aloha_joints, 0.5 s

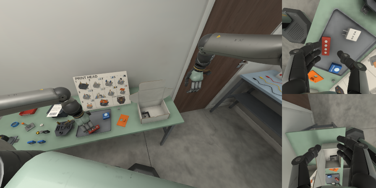R joints 114 17 -132 65 -68 35 -66, 667 -217 265, 0 0 -100, -93 -38 0, 44, tips 0 -32 145, 23 30 147, 0 30 147, -23 30 147. L joints 102 85 -128 120 -67 -12 -10, 344 438 76, 0 1 -100, 67 74 1, 45, tips 0 32 145, 23 -30 146, 0 -30 147, -23 -31 147. Torso joints 844. Base. Camera 132 18 720, 66 13 -74, 20 -98 0
[1.780, 1.486, -2.229, 2.101, -1.169, -0.217, -0.171, 0.36, 0.000, 0.032, 0.145, 0.023, -0.030, 0.146, 0.000, -0.030, 0.147, -0.023, -0.031, 0.147, 1.997, 0.300, -2.305, 1.134, -1.180, 0.616, -1.152, 0.35, 0.000, -0.032, 0.145, 0.023, 0.030, 0.147, 0.000, 0.030, 0.147, -0.023, 0.030, 0.147, 0.844, 0.000, 0.000, 0.000]

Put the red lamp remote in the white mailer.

[1.617, 1.389, -2.198, 2.055, -1.041, -0.261, -0.137, 0.36, 0.000, 0.032, 0.145, 0.023, -0.031, 0.146, 0.000, -0.031, 0.146, -0.023, -0.030, 0.147, 1.998, 0.300, -2.304, 1.136, -1.180, 0.615, -1.151, 0.35, 0.000, -0.032, 0.145, 0.023, 0.030, 0.147, 0.000, 0.030, 0.147, -0.023, 0.030, 0.147, 0.844, 0.000, 0.000, 0.000]
